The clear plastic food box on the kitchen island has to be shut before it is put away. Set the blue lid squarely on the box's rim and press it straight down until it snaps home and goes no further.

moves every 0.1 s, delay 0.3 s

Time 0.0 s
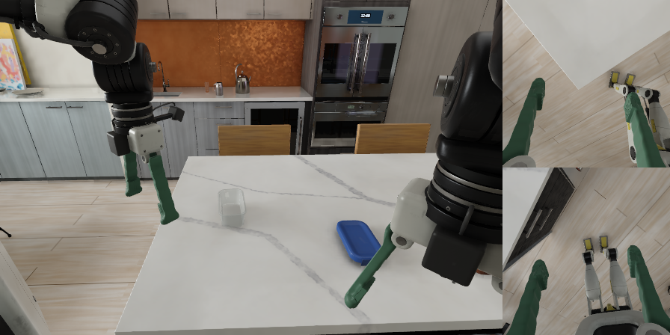C526 R542574295500600500573500431124e576478229 L449577363500600500573500431124e390481322

hold
L510502506501499497500
L524506514503498491500
L534511524504497483500
L538513531505497475500e467547515
L537514534505496470500e462552509
L536513533504495469500e465550503
L536513532504494469500e472547502
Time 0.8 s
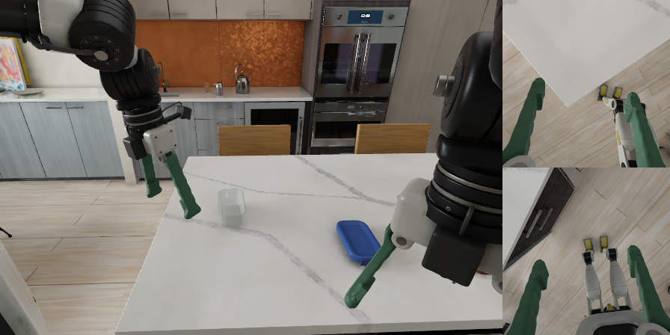C526 R542574295500600500573500431124e576478229 L460581371518598504574489434124e386488326

L538513532503492469500e477552505
L540513532502491470500e482557509
L544517531500490471500e493558515
L548518530499489473500
L550518527498487478500
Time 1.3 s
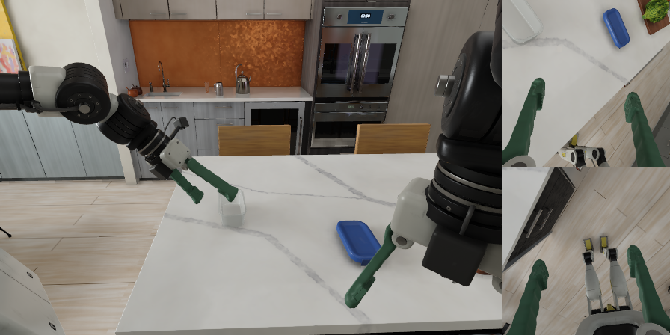C526 R542574295500600500573500431124e576478229 L480588389567573514565452440124e370514330

L552517522497486484500
L552518517497487491500
L550518513497487496500
L550518509497486501500e545556520
L551517507497486506500e556547522
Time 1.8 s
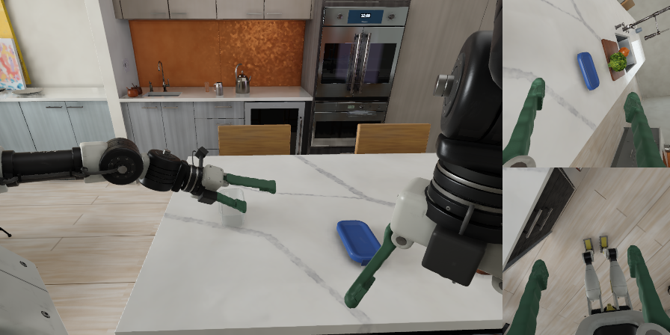C526 R542574295500600500573500431124e576478229 L507598403585544528552427456124e374548341

L551516503498487510500e567538523
L550516499499487513500e575528522
L547514498500488515500e582516520
L542512497500489517500
L539511497501489518500
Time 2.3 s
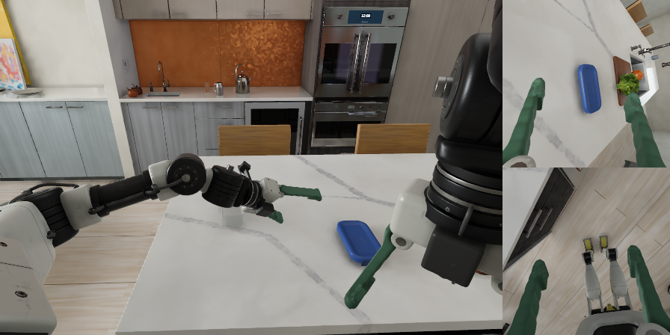C526 R542574295500600500573500431124e576478229 L534608407572552545567430475124e401577352

L537510496502490518500
L534509495502492518500
L531508496502492518500
L529507496502492517500
L526507496502493516500
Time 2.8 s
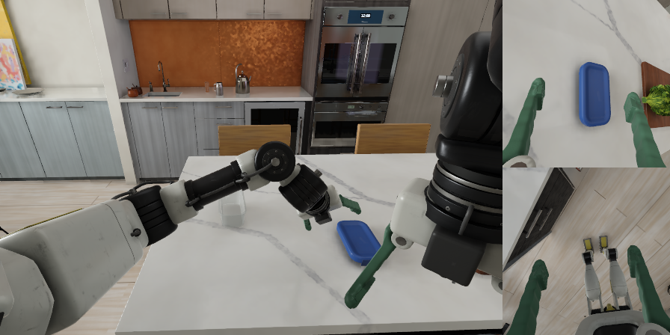C526 R542574295500600500573500431124e576478229 L556615405544569557588454488124e446580359

L523506496502494515500
L522506497502495514500
L522506498501496514500e551484471
L521507499501497513500e545487469
L517508499501498511500e536487472
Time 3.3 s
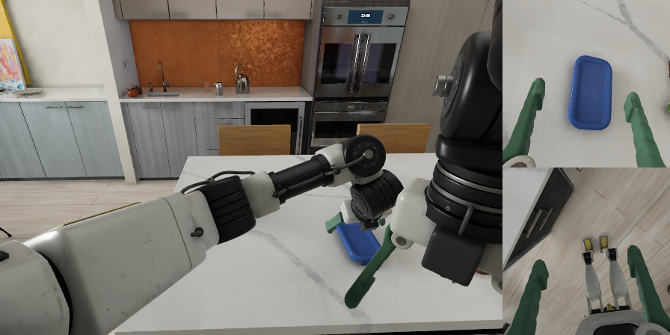C526 R542574295500600500573500431124e576478229 L571619403515576563598482499124e485570350

L509502500e518492485
Le503500497
L499499501500501500500
hold
hold
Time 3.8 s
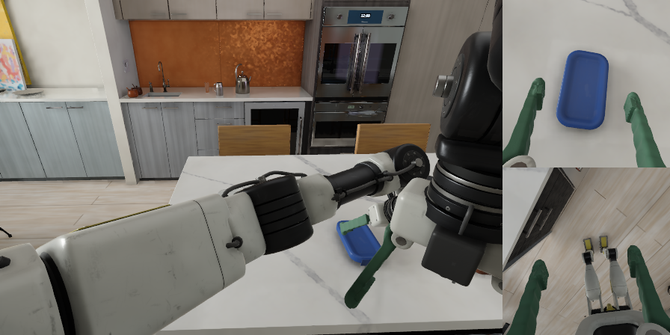C526 R542574295500600500573500431124e576478229 L579622403498577564600500503124e506562336

L500514510
L498527519
L497531522
L499528519
L500525512
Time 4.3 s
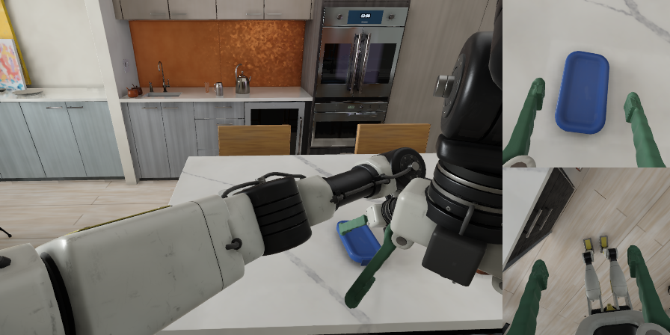C526 R542574295500600500573500431124e576478229 L579626406498577564600500503124e506563336

L500520505
L500511502
hold
hold
hold
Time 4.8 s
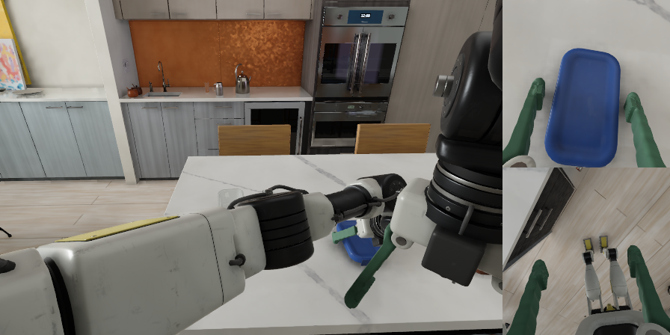C526 R542574295500600500573500431124e576478229 L578639412498577564600501503124e507567334

L500500500501500500460
L500500500501500500460
L500501501500500500460
L500500501500500500460
L500500500500500500460
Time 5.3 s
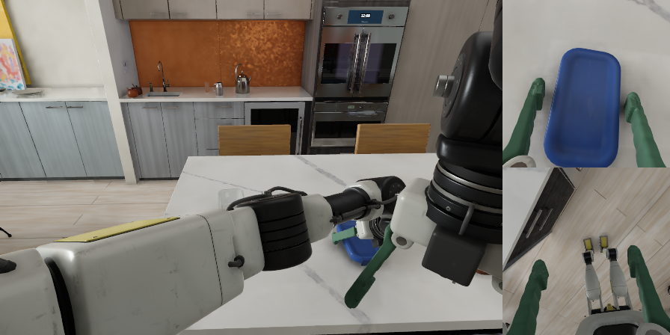C526 R542574295500600500573500431124e576478229 L578640412498576565600500502124e507568334

L500500500500500500460
L500498500500500500490
L497487501500500500490
L491475503500500500490
L480469508499499500500e482489520
